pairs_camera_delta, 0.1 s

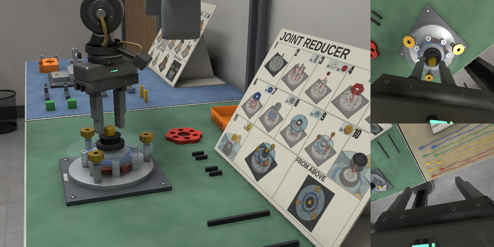R -12 -78 299, -1 94 34, 16 34 -93, 110. L -143 1 845, 0 94 34, -72 24 -65, 36. Base. Camera 398, 1 -94 -34

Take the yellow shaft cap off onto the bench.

R: position x=+0 y=+0 z=+0 | L: position x=-1 y=+6 z=+2 | base forward=+0 left=+0 turn_left=+0.0
